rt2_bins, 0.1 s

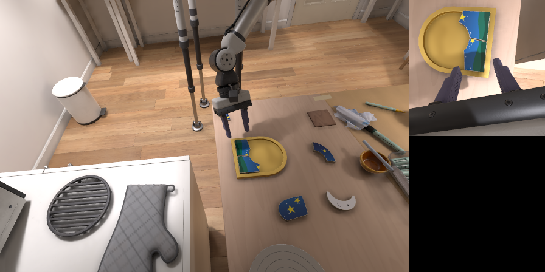R 806 198 71, 45 25 -86, 50 -86 1, 54. Base. Camera 1246 215 603, -60 -18 -78, -17 98 -9

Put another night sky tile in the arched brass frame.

0 118 123 128 124 136 137 131 128 128 128
